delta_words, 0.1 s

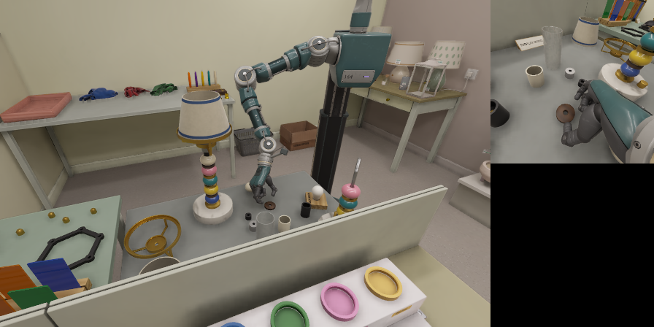R 84 631 753, 32 89 -32, -71 0 -71, 35, tips 15 13 110, 15 81 111, 6 44 75, -10 40 66, -21 39 59. Base. Camera 659, -1 52 86, 100 1 0

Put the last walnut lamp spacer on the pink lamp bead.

R right 2 down 3 near 3 close 1t500500500i500499500m500501499r500500499l500500500 B500500500
